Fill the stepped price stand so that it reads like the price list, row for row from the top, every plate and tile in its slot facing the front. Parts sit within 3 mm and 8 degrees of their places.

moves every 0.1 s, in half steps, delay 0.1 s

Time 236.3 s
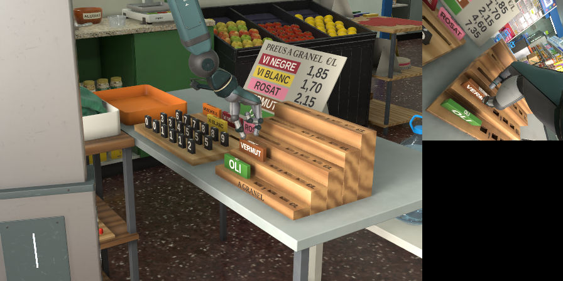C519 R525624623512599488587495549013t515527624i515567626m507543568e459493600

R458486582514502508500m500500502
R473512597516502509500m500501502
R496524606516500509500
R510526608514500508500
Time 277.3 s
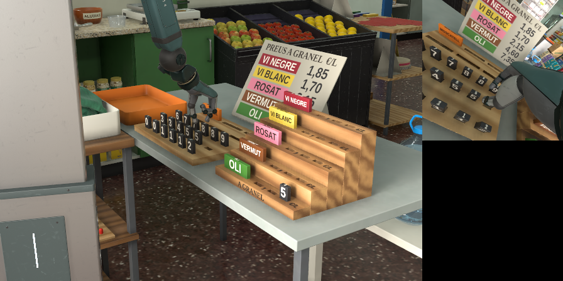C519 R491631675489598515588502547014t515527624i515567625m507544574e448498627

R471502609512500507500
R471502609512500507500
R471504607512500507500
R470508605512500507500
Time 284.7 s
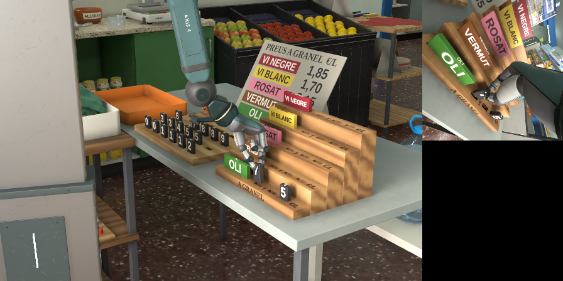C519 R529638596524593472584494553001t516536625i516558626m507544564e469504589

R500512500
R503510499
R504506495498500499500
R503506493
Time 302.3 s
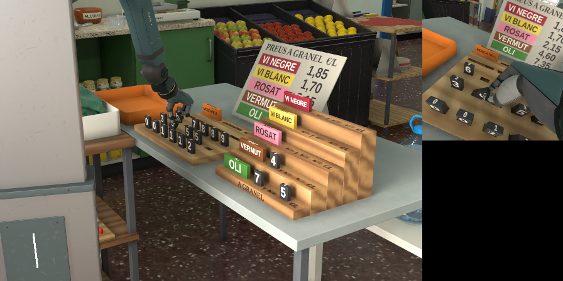C519 R471643709478592533588504547001t515534625i516556626m507544566e439514646

R502490496
R502472496498500499500
R503458493
R510442480497500497500
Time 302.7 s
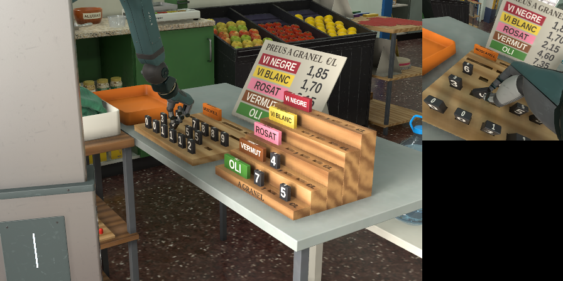C519 R471641708479592532588504547001t515534625i516556626m507544564e439513645

R519432464495500496500
R531436439491500494500
R540448419489500491500
R547470405487500490500
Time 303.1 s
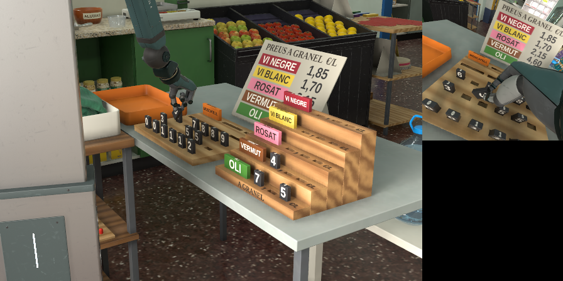C519 R475629701481594529588503547001t515534625i516556626m507544564e438501638

R552484400487500490500
R552494398487502490500
R552496398485500489500
R553498396485500489500
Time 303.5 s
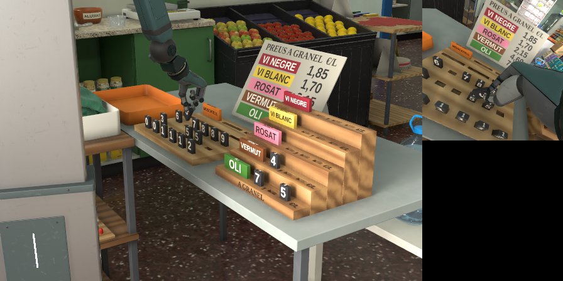C519 R485624680488597521588501547001t515534625i516556626m507544564e443493627

R554498395486500488500
R554498395486500488500
R553498396486500488500
R551498396484500487500
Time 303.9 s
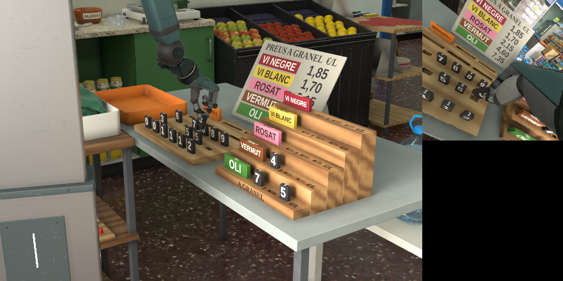C519 R494624662496599512588498547001t515534625i516556626m507544564e448491618

R553498396484500487500
R554498395484500487500
R552498394484500487500
R552498394482500486500
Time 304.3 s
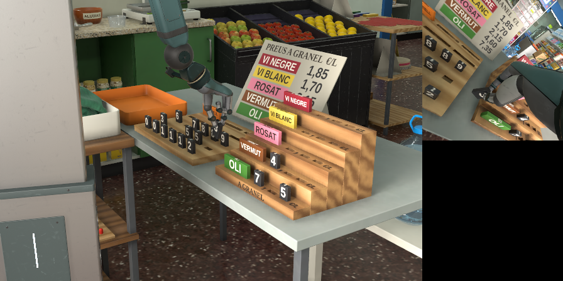C519 R505624641505600501588495547001t515534625i516556626m507544564e453490608

R554498395481500488500
R554500395481500488500
R551500396481500488500
R549500395482500486500
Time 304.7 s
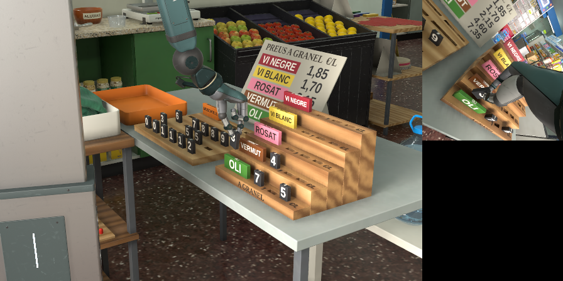C519 R518623617514598487587493548001t515534625i516556626m507544564e458490598

R551502396480500485500
R553514396479500487500
R553526403481500488500
R546542424485500489500
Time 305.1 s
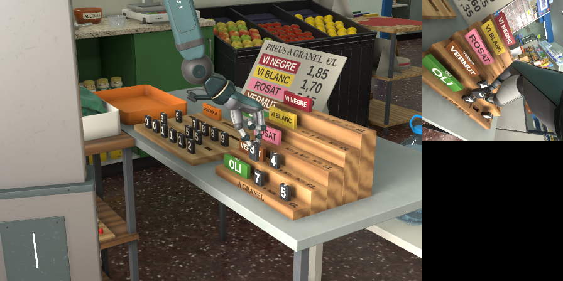C519 R528624595523594474587492549001t515534625i516556626m507544564e462493588

R537552446488500493500
R523552470
R512540487
R503522497
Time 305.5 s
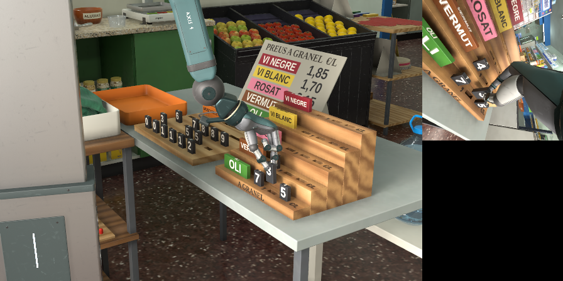C519 R536632584528590467586492550001t515534625i516556626m507544564e470504582

hold
hold
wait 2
R502502501
R503506503499498502500
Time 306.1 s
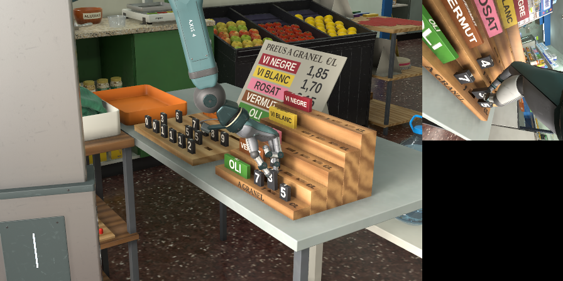C519 R537637583528590466586492550001t515534625i516556626m507544564e471506582

R505510504498496506500
R503512503
R499512502
R500510500
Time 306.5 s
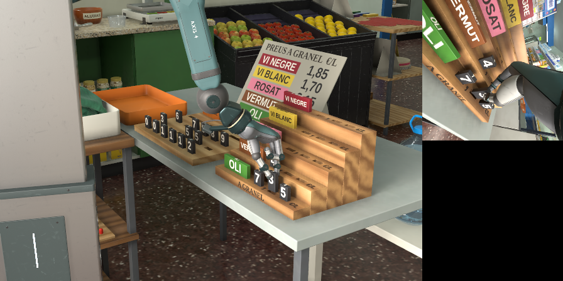C519 R537638583526590465586495551001t515534625i516556626m507544564e472508583

R500510500
R501512498
R501512498500500500500
R502512496
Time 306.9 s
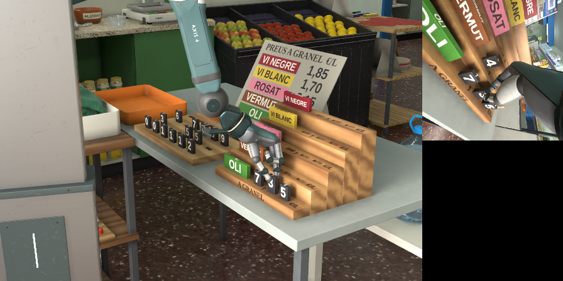C519 R537640583526590465586495551001t515534625i516556626m507544564e473510583

R501508498
hold
hold
R500500500
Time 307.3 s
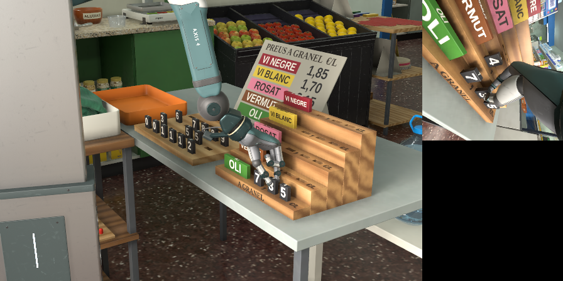C519 R538642583526590465586495551001t515534625i516556626m507544564e473511582

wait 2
Rt501507498i501495498
R498500499t500502500i500498500
Rt500499500i500501500
R498498499t500496500i500503500
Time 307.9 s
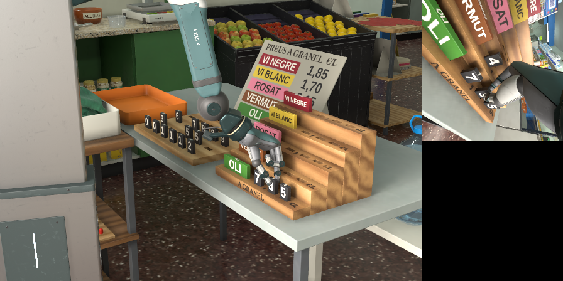C519 R538642583526590465586495551002t515534625i516557626m507544564e473511582

R496486498t500494499i499506499m500500501
R494470500t500491499i499511499m500501503
R486450507t500496500i499508500m500499504
R476438521504500502500i500504500m500500503
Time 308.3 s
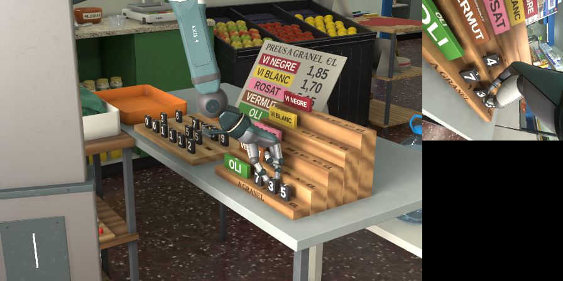C519 R537640583526590465586495551010t515528624i515562625m507544565e472508582

R460438544509500506500m500498505
R449450568513500510500t500501500
R441468582516502513500m500499504
R440486590518502514500
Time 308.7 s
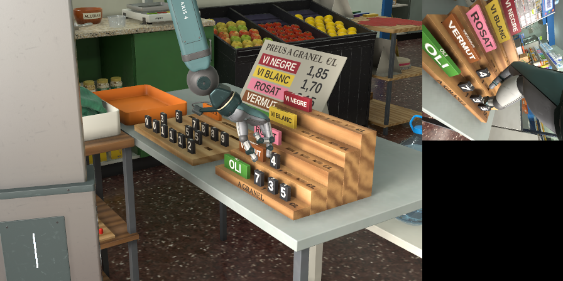C519 R529628591523593471586494551013t515527625i515567626m507543570e465496586

R440498594518502514500m500500502
R441502597518500514500m499501502
R442504600518500514500
R441504601518502514500
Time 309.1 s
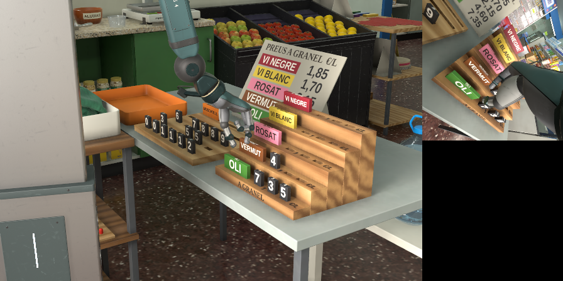C519 R517626610514597482587496549013t515527624i515567626m507542573e459491595

R445506603518502514500
R447506604518502514500
R451506605516500513500
R454504607517500511500
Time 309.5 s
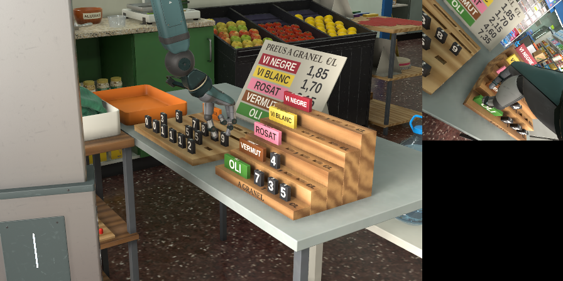C519 R505627631504600495588498548013t515527624i515567626m506543574e455491606

R458504608517500511500
R462504610517502511500
R464504610515502511500
R463504612515500511500
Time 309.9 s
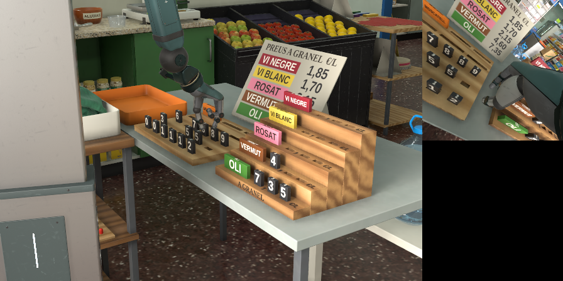C519 R497628653496600506588500547013t515527624i515567626m506543574e451493617

R463506612513500510500
R464506610513500510500
R464506610513500510500
R466504609514500508500
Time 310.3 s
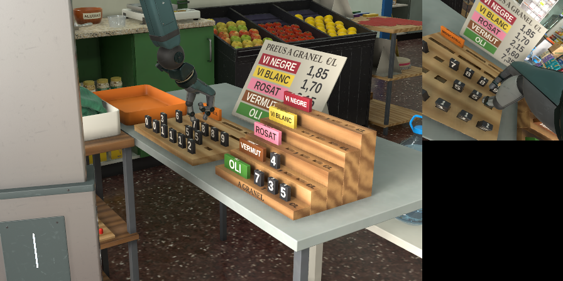C519 R490630676489598516588502547013t515527624i515567626m506543574e447497627

R466504609514502508500
R464504609514502508500
R464506609514500508500
R464506609514500508500
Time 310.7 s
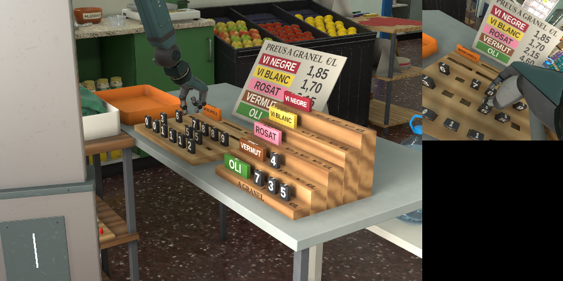C519 R483630698483595525588504547013t515527624i515567626m506543574e442503637

R464508609514500508500
R466510605512500507500
R470514594513500505500
R476518579511500505500
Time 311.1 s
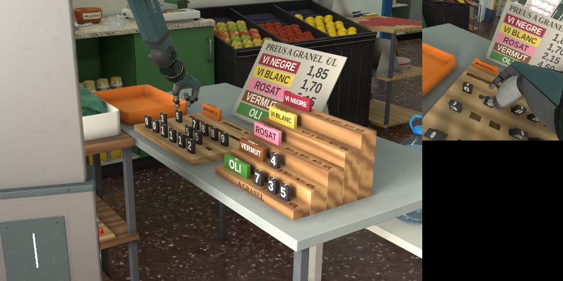C519 R475632721477592533588504548013t515527624i515567626m506543574e437511645

R483522553507500503500
R489524532506500502500
R495516513
hold
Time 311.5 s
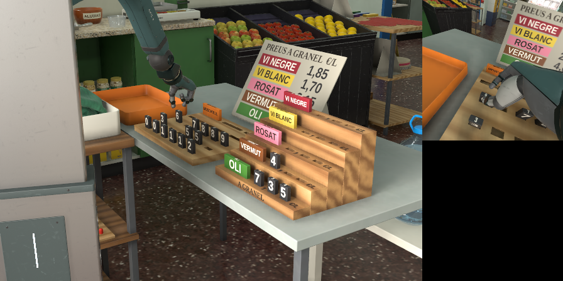C519 R472636734475589538588504548013t515527624i515567626m506543574e435520650

R502498501
hold
hold
hold
R503510499t500505500i500495500
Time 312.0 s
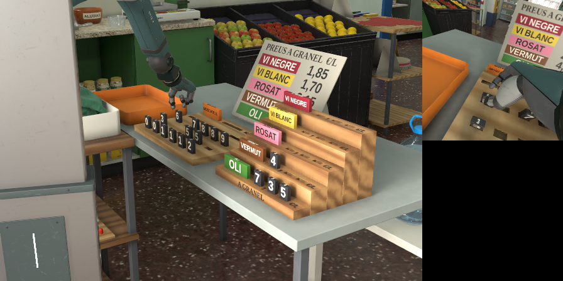C519 R471637734475589538588504548013t515527624i515567626m506543574e435521651

R506522500498500499500
R506526500t500505500i500494500
R502522501t500505500i500494500
R500512500t500504500i500494500
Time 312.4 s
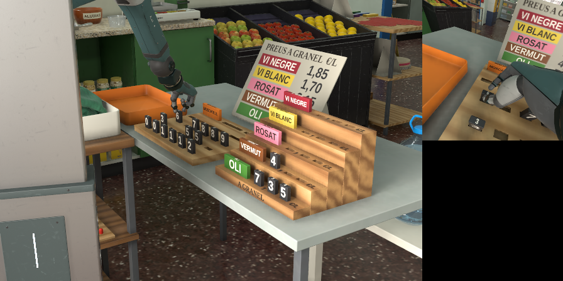C519 R472641734475589538588504548006t515532624i516562626m506543574e436524651

Rt500504500i501494500
Rt500500499
Rt500504498i501495498
Rt501508497i501493497m501500497
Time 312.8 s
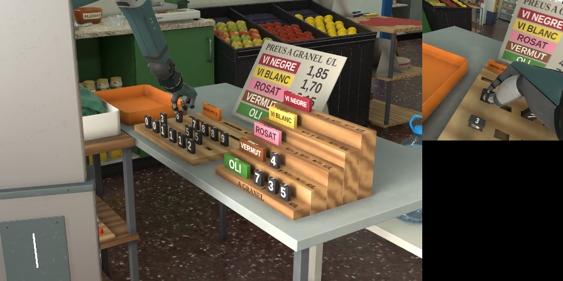C519 R472642734475589538588504548003t515533625i516557626m506543574e436525652

hold
R501500498m500500497
R506496491498500499500m500500497
R511492485i501493498m500500497
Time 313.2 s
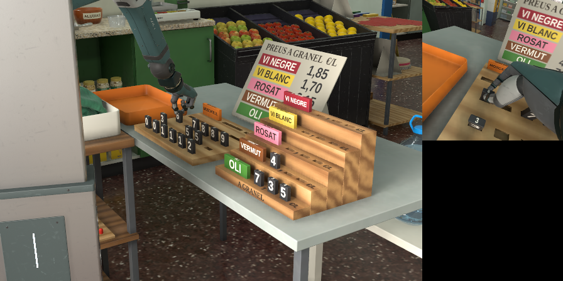C519 R472642734475589538588504548001t515534624i516557625m506544571e436525652

R514492482497500497500m500500497
R512496481
R511504485496500498500m500500497
R508512486
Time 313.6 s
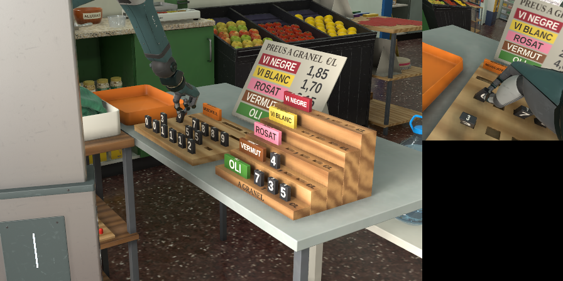C519 R475641730477590536588504548001t516534624i516557626m506544568e437523650

R507516488498500499500
R506514491m500501497
R502502494
R502488496
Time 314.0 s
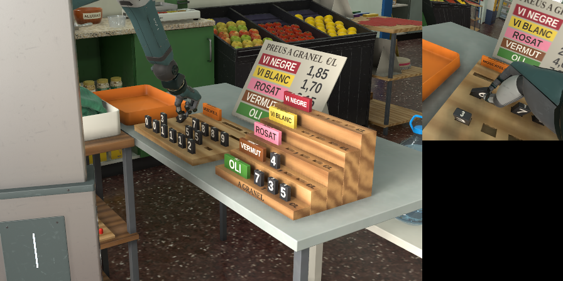C519 R476644728477591535588504548002t516534624i516557626m507544565e438524650

R502474496
R502460494498500499500
R509444484
R517430470497500497500
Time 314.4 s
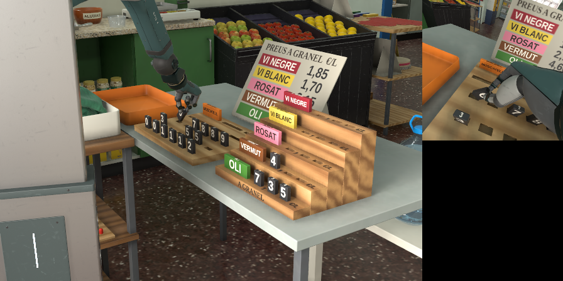C519 R477638727477591535588504548002t515534624i516557626m507545564e438520649

R526432446493500495500
R537442426490500494500
R543458412488500493500
R547472405489500491500
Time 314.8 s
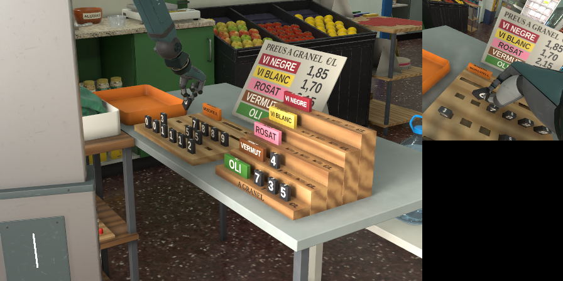C519 R483625715481593530588502547002t515534624i516557626m507545564e439506641

R549484401489500491500
R549488401487500490500
R551488402487500490500
R552488400487500490500
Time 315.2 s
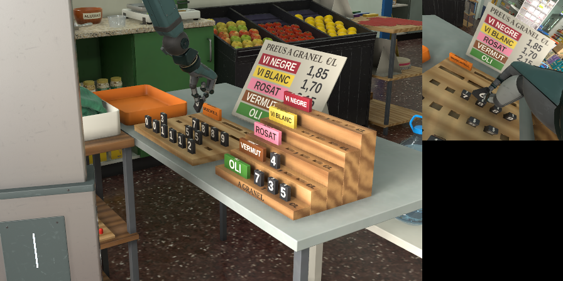C519 R493621694488597523588500547002t515534624i516557626m507545564e443498632

R550490399487502490500
R550490399487502490500
R552488400487500490500
R552488400487500490500
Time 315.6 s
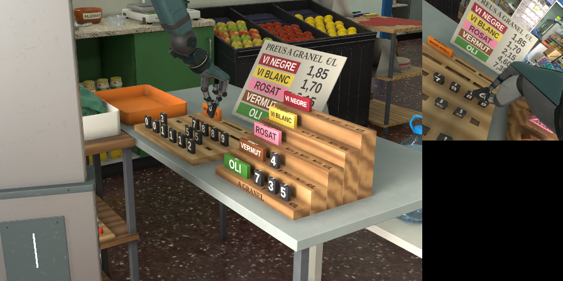C519 R503619674494599514588498547002t515534624i516557626m507545564e447493622

R552488400487500488500
R550490397487500488500
R550490397485500489500
R550490397485500489500
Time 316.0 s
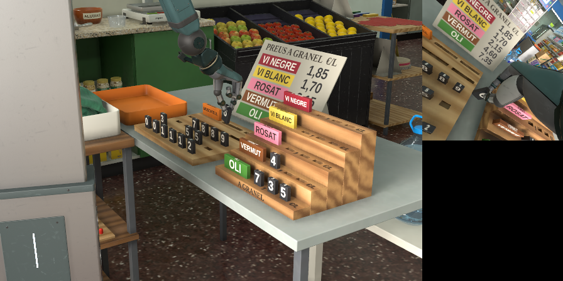C519 R513617653503600505588495547002t515534624i516557626m507545564e450489613

R550490397485500489500
R550488397485500489500
R550488399485500489500
R550490397483500489500
